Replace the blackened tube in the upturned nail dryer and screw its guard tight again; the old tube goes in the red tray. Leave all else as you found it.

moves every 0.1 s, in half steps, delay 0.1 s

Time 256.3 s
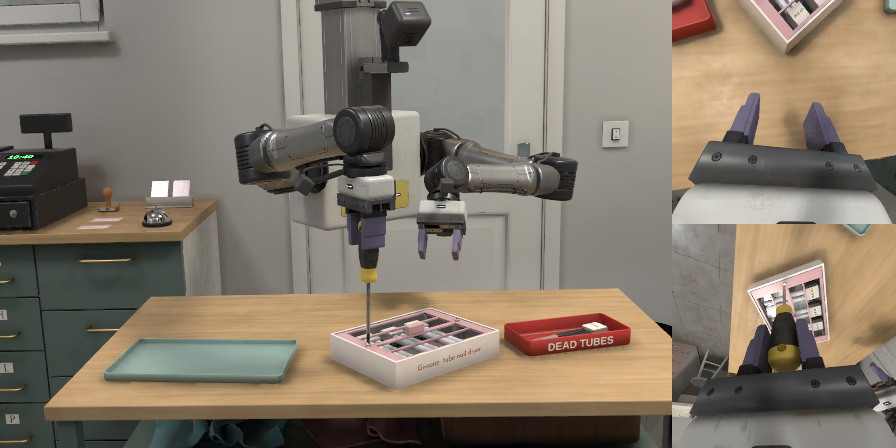C511 R510568561500600500429500570031e464539626 L548592638482577438404500527056e624565711

R500500500500394500500
R500500500500392500500
R500500500500394500500
R498500501500394500500
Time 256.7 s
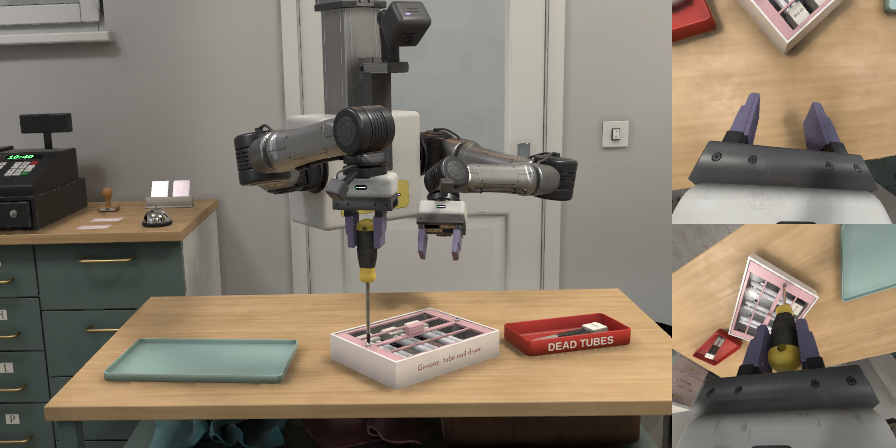C511 R510568561500600500400500498031e464539626 L548592638482577438404500527056e624565711

R499500502500394500500
R501500502502392499500
R500498500502392499500
R500498500500394500500
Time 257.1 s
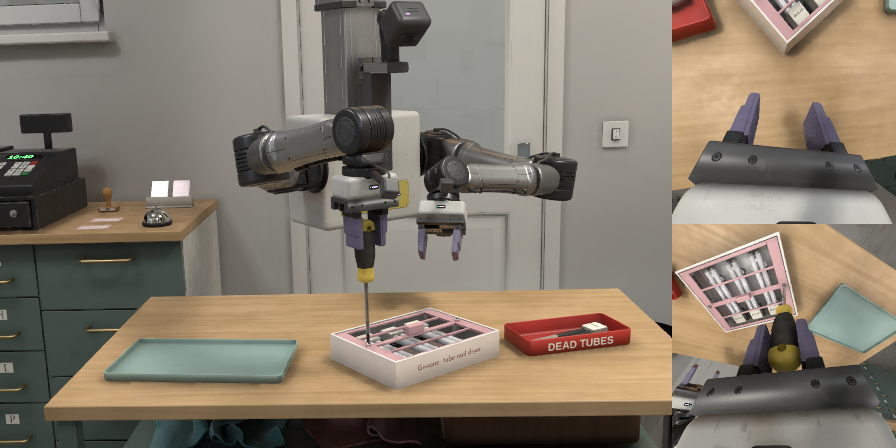C511 R510568561500600501426500433031e464540626 L548592638482577438404500527056e624565711

R499500498500394500500
R499500498500394500500
R500500500500392500500
R500498500500394500500
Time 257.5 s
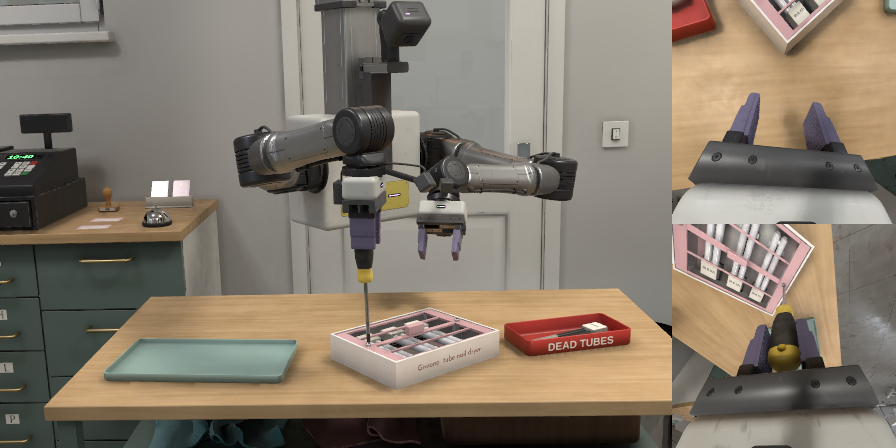C511 R510568561500600500497500400031e464540626 L548592638482577438404500527056e624565711

R500498500500394500500
R499498498500392500500
R499500498500392500500
R500502500502402499500
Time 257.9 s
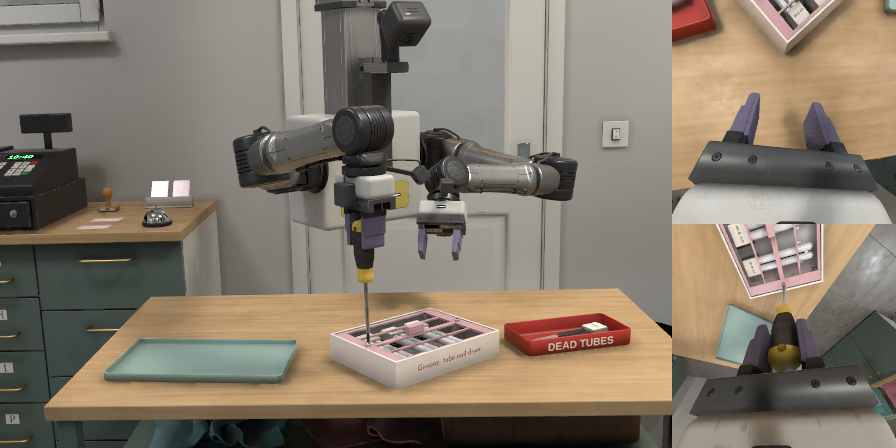C511 R510568561500600500576500435031e464540626 L548592638482577438404500527056e624565711

R500508500502440499500
R500512500500486500500
R500510500498540501500
R500506500500584500500
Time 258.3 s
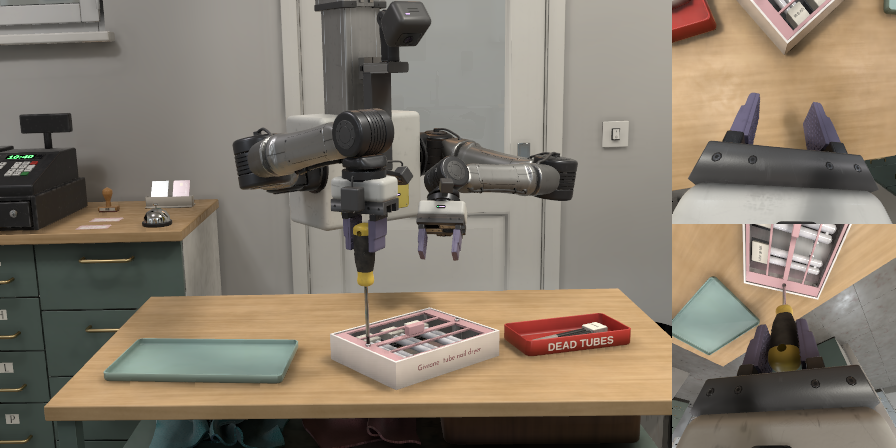C511 R509570561500600500579501439031e463541626 L548592638482577438404500527056e624565711

R500504500500604500500
R501504502498608501500e492496502
R501504502498608501500
R500504500500608500500
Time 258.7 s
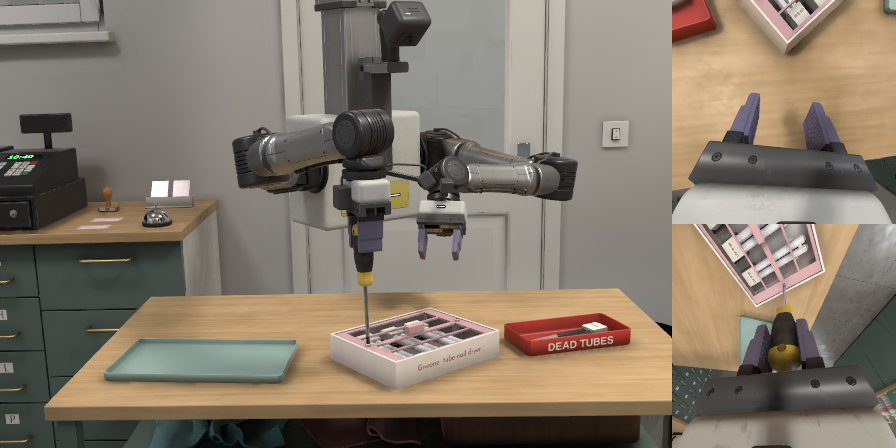C511 R509570561500600500513501401031e463540626 L548592638482577438404500527056e624565711

R502504499500608500500
R502504501498610501500
R502504501498610501500
R502504499498608499500
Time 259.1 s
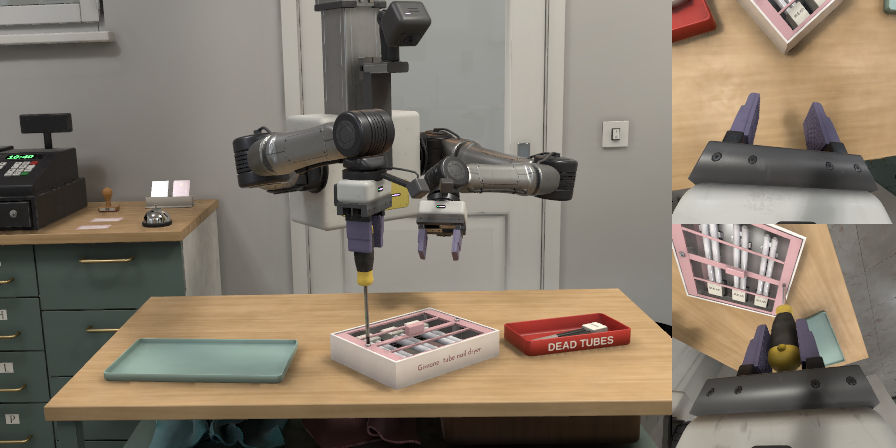C511 R509570561499600501437500422031e463540626 L548592638482577438404500527056e624565711

R502504499498608501500
R502504499498610501500
R502504499498610501500
R499504498498608499500
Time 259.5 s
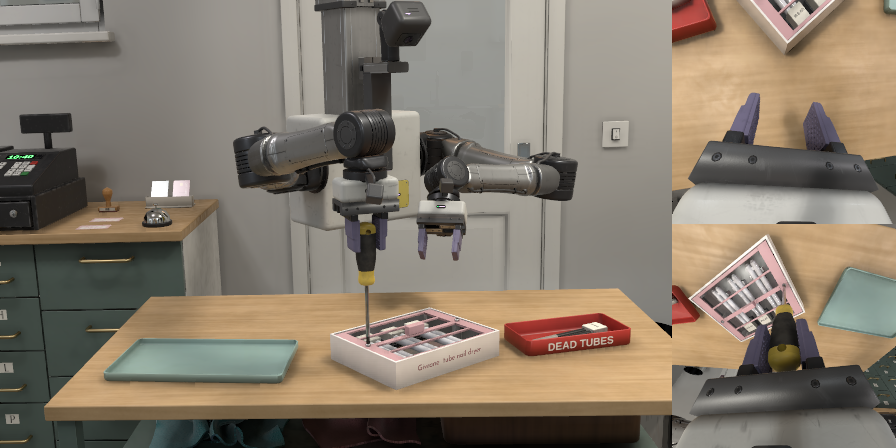C511 R510570561499600501400499491031e464540626 L548592638482577438404500527056e624565711

R499504498498608499500
R501504498498610501500
R501504498498610501500e500496500
R501504498498610501500
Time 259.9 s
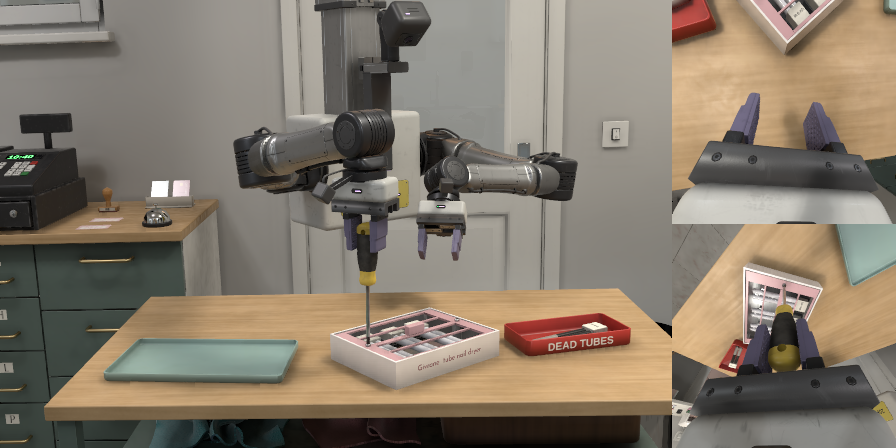C511 R510570561500600501432499573031e464540626 L548592638482577438404500527056e624565711

R499504498498610501500
R500504500498608501500
R500504500498608501500
R499504498498608501500
